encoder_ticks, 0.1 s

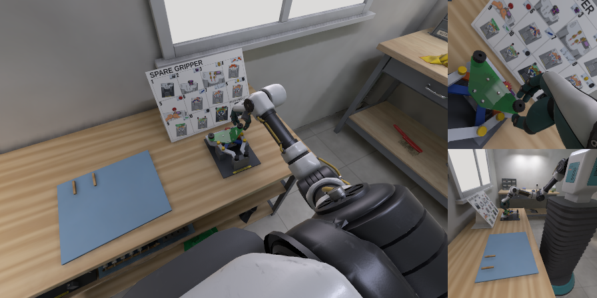R joints 15 34 92 41 -70 -13, 511 -404 890, 0 -1 -100, 97 23 -1, 31, tips 15 24 124, 23 70 125, 6 69 125, -10 40 66, -21 39 60. Torso joints 400. Base. Head -31 53. Camera 59 -44 1494, 51 -31 -80, -52 -85 0
2223,2431,3094,2516,1247,1904,31,15,24,124,23,70,125,6,69,125,-10,40,66,-21,39,60,400,0,0,2048,1691,2649

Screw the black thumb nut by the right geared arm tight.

2311,2459,2975,2723,1156,1563,31,15,24,124,23,70,125,6,69,125,-10,40,66,-21,39,60,400,0,0,2048,1692,2649
